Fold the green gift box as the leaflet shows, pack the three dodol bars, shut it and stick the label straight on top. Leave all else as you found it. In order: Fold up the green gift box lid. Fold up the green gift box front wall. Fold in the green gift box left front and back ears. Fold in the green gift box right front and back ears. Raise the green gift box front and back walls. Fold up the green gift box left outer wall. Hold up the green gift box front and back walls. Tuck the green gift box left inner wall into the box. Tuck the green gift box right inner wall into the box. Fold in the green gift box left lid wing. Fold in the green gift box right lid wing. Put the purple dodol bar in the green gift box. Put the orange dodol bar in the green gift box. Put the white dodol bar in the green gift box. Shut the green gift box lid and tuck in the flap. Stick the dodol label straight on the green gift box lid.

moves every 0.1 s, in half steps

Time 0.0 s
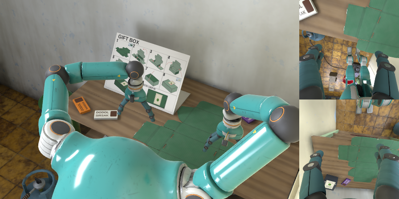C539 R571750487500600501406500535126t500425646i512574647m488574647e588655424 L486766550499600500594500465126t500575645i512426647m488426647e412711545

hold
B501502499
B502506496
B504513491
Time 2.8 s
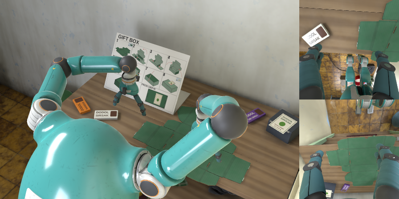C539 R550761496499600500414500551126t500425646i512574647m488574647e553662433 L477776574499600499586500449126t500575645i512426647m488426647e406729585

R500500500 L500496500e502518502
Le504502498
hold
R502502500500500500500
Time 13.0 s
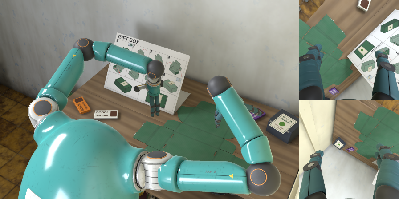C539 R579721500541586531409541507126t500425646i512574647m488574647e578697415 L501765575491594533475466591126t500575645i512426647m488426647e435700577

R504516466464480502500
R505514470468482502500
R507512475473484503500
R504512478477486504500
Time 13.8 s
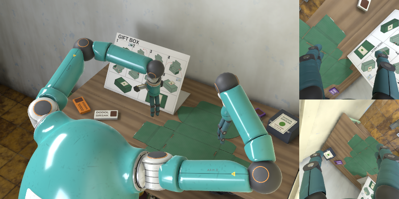C539 R581726490533594509409534476126t500425646i512574647m488574647e580699418 L501765575491594533475466591126t500575645i512426647m488426647e435700577

hold
hold
hold
R513532524500500502500t500506500i500494500m500494500 L514540522t500494500i500506500m500506500
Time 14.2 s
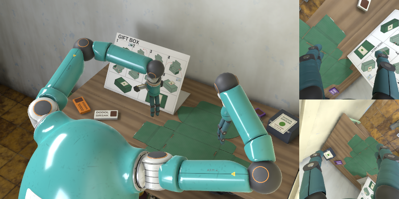C539 R581726490533594509409535476126t500425646i512574647m488574647e580699418 L501766576492594533475466591126t500575645i512426647m488426647e435700577

R527566545t500512500i500488500m500488500 L526578541t500488500i500512500m500512500
R532580554t500511500i500489500m500489500 L531594550t500488500i500512500m500512500
R532578554t500510499i500490499m500490499 L529590549t500490500i500511500m500511500
R530576552t500507500i500489500m500489500 L525584543t500493500i500511500m500511500e525550497
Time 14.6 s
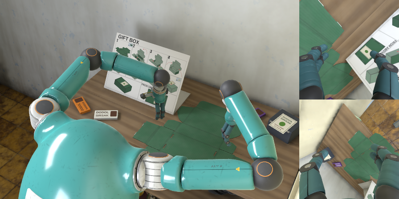C539 R588744502532594508409533476103t500439646i512559647m488559647e584705425 L508786586491594532475466591103t500561646i512441647m488441647e440712577

R530576552t500506500i500489500m500489500 L522576539502502500500t500495500i500511500m500511500e525542493
R530578554t500505500i500488500m500488500 L519560532t500495500i500511500m500511500
R530578554t500506500i500489500m500489500 L513542524t500494500i500511500m500511500
R530576552t500507500i500496500m500496500 L507522513t500493500i500504500m500504500
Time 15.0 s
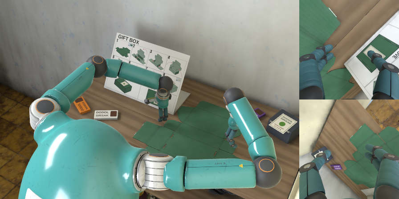C539 R595761514532594508409533476083t500446646i512546647m488546647e587715434 L511798592491594533476465591083t500554646i512454647m488454647e445720576

R530576552t500508500i500496500m500496500 Lt500492500i500504500m500504500
R530576554t500509500 Lt500491500i500503500m500503500
R530576554t500502500i500494500m500494500 Lt500500499
R530576554502500500500i500499500m500499500 Lt500492499i500510499m500510499
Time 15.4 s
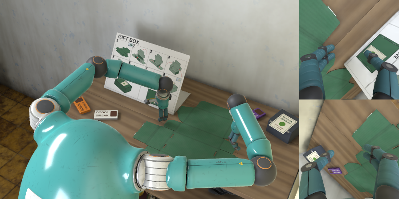C539 R602778525532594508409533476072t500453646i512542647m488542647e589727444 L511798592491594533476465591073t500548646i512457647m488457647e445721576

R530576552t500502500 Lt500498500i500501500m500501500
R527568547t500505500i500497500m500497500e495532542 Lt500497500i500501500m500501500
R524558541t500513499i500490499m500490499e494528538 Li500496500m500496500
R519542530t500501500i500499500m500499500
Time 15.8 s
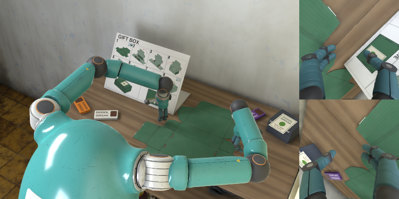C539 R607792535532594508409533476060t500460646i512537646m488537646e588735454 L511798592491594533476465591068t500544646i512459647m488459647e445721576

R512530519t500498500i500504500m500504500
R507518511i500506500m500506500
R502506504
hold
R500500500
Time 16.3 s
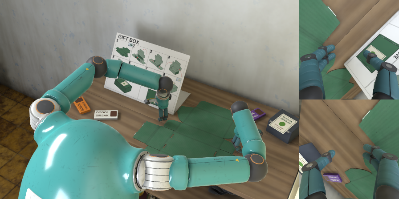C539 R609796537533594509409534476070t500456646i512543646m488543646e587738457 L511798592491594533476465591069t500544646i512457646m488457646e445721576

hold
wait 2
R500506500 L498506498
R498516500 L494520497
R498522502 L492526497
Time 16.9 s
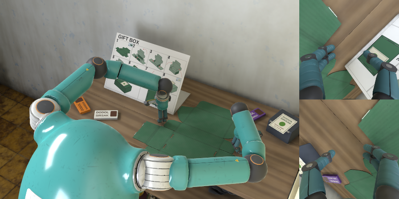C539 R609798537532594509409534476070t500456646i512543646m488543646e587739457 L510801592491594533476466591069t500544646i512457646m488457646e445722576

R498520502 L496520500
R500512500 L500512500
R500506500 L500508500
R500504500
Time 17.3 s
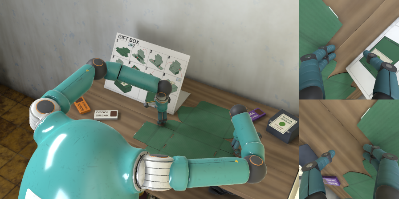C539 R608800537533594509409534476070t500456646i512543646m488543646e587740457 L510802592491594533476466591068t500544646i512459646m488459646e445724576

R500504502 L498504502i500498501
Lm500498501
Li500497501
R500500500 Lm500498501
Lm500497500
L500504500
Li500497500
R500502500
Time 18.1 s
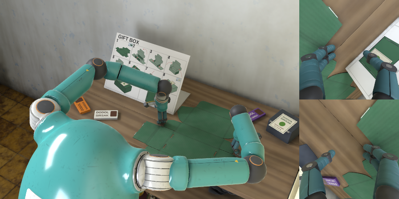C539 R608801537533594509409534476070t500456646i512543646m488543646e587740457 L510802592491594533476466591069t500544646i512458647m488458647e445724576

R500504500 L500502500
R500504500 Li500496500m500497500
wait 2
R500502500
R500504500
hold
Rm500501501
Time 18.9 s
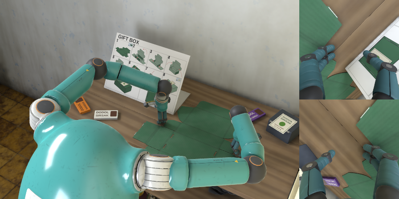C539 R608801537532594509409533476069t500456646i512542646m488542647e586740457 L510802592491594533476466591070t500544646i512457646m488457647e445723576

Ri500501501
Rm500502501
Ri500502501 Li500497501
Ri500502500
hold
R498504500 L500504496m500499500
R492504499500500498500m500503500 L503504490500498500500
R487504492i500502500 L502502482i500496500
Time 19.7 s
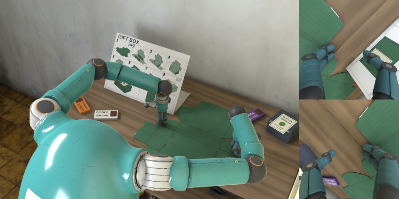C539 R607801537533594509409534476069t500456646i512542647m488541647e587740457 L511802591491594533475466591070t500544646i512458647m488456646e445724576

R484504482500500498500 L497502475
R483504472m500504500 L491502471i500495500m500500501
R484504466i500503500 L489502469
R484504462m500504500 L488502466
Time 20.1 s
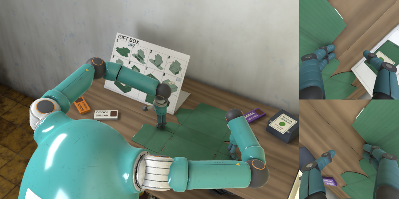C539 R604801531533594510409535476069t500456646i512542647m488542647e587739452 L509802585491594533475466591069t500544646i512458647m488457647e444723576

R484504460498502500500m500504500 L486502464500502500500m500499500
R484504460i500503500 L486502464
R484504462i500503500m500504500 L488502466i500495499
R488504464 L489502469
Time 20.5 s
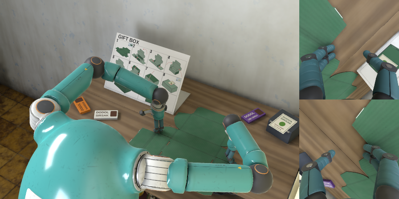C539 R600801523534594509409535477070t500456646i512543646m488543647e588737445 L506802577492594533476466591070t500544646i512457647m488457647e443722577

R489504471i500503500m500504500 L489502473
R492504479 L492502481m500499499
R495504487
hold
